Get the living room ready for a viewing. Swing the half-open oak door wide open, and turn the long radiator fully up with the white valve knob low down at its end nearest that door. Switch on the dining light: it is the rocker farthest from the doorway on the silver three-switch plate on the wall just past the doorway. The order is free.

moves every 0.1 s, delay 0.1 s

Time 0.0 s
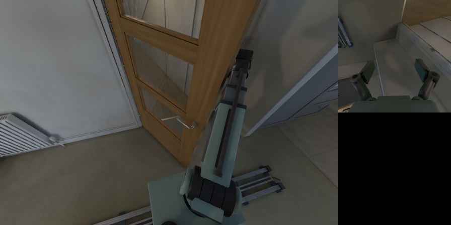C551 R594617415518587545457466584096e575577368 E485551

hold
B500498500
B500493500
B500486500
B500479500
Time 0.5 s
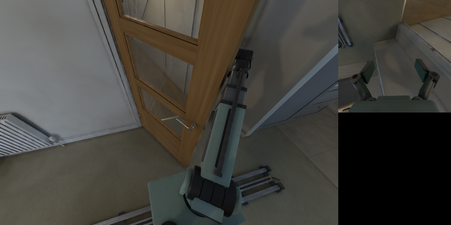C551 R595617415518587545457466584096e576577368 E485551

B500473500
B500466500
B501460500
B501455500
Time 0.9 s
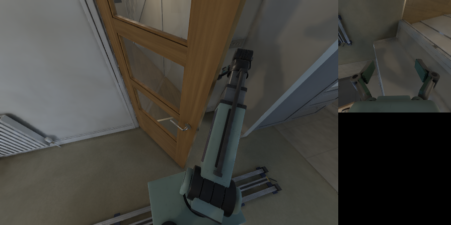C551 R595617415518587545457466584096e575577368 E485551

B500450500
B500445500
B500441500
B500437500
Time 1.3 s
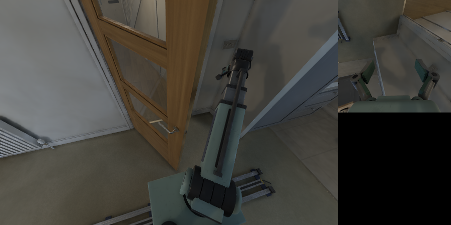C551 R594617415518587545457466584096e575577368 E485551

B501434499
B501432499
B500430500
B500429500
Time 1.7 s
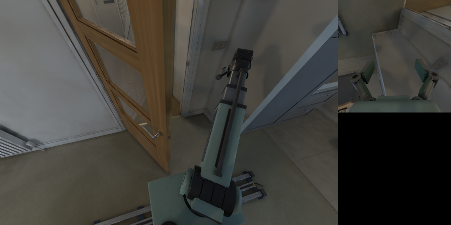C551 R594617415518587545457466584096e572577367 E485551

B501429500
B501429500
B500430500
B501431500
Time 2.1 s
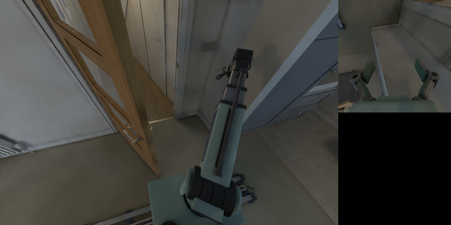C551 R594617415518587545457466584096e575577368 E485551

B501433500
B500436500
B500440500
B501444500
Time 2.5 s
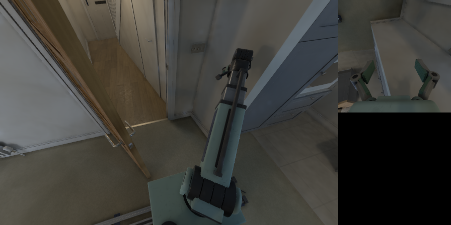C551 R594617415518587545457466584096e575577368 E485551

B501449500
B500454500
B500459500
B500465500
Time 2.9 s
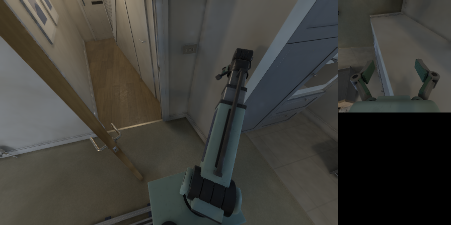C551 R594617415518587545457466584096e575577368 E485551

B500471499
B501478499
B501485500
B500491501
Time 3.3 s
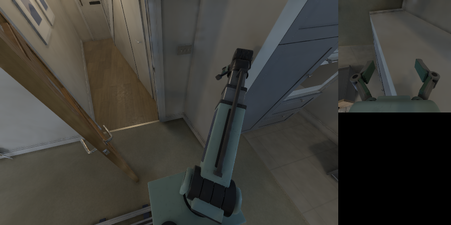C551 R594617415518588545457466584096e575577368 E485551

hold
hold
hold
hold
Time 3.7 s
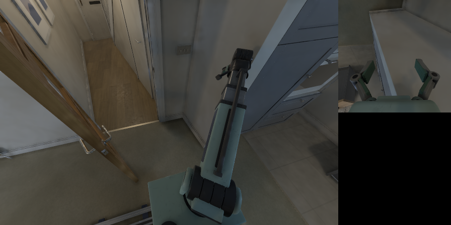C551 R594617415518587545457466584096e576577368 E485551

hold
hold
R496500512502504503460
R492500525504509506460
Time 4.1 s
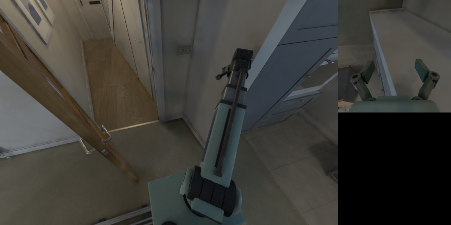C551 R594617416518587545458465584096e575577369 E485551

R487500544507515510460
R482501557510519513460
R480501566511522516460
R478501570512523518460
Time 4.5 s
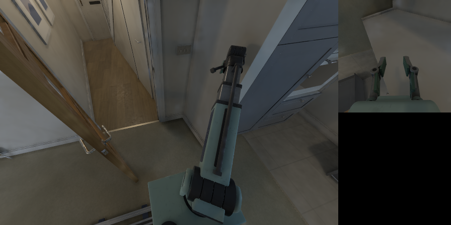C551 R589617433516585551482452586033e572577382 E485551

R478500571512523520467
R478500571511522521500
R478500570511522522500
R478501571510522523500
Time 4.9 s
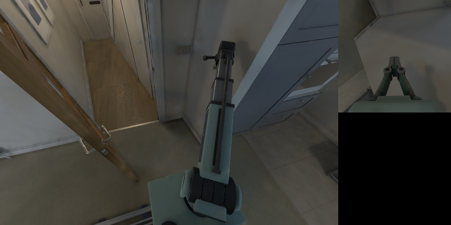C551 R581617458510581558518441579000e569579402 E485551

R477500570510521524500
R477500570509521524500
R478501570508520525500
R478500571507520526500
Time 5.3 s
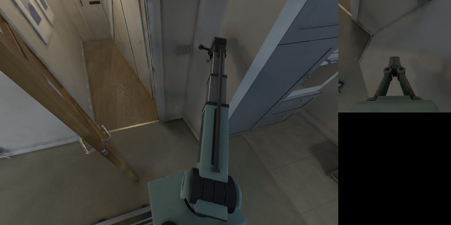C551 R573617483504576565553444563000e566580423 E485551

R478500571506519527500
R478500571506519527500
R477500570505519528500
R478501569504518528500
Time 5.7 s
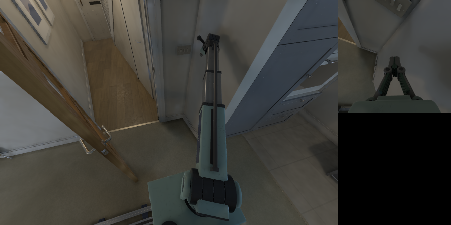C551 R566618508495571570582462544000e564582444 E485551

R478501569503517529500
R479500566502516528500
R482500555502513523500
R487500541501509518500
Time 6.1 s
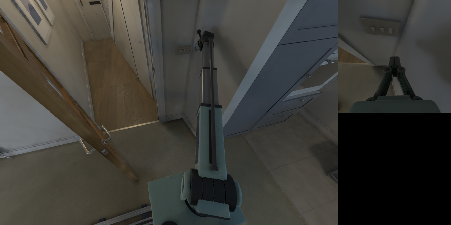C551 R559618531487566574596491525000e563585465 E485551

R493500523501505511500
hold
R499500502500501501500
hold
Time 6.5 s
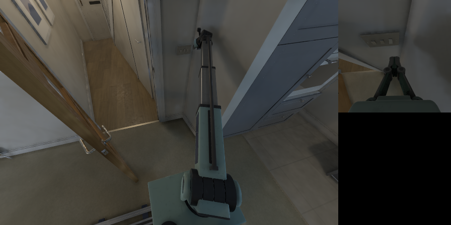C551 R557618537484564575598500521000e563586470 E485551

hold
hold
R497508507
R493518516
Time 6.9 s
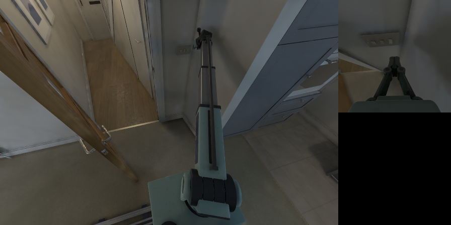C551 R557618537484564575598500521000e562586471 E485551

R489530526
R486536532
R485538534
R486536534
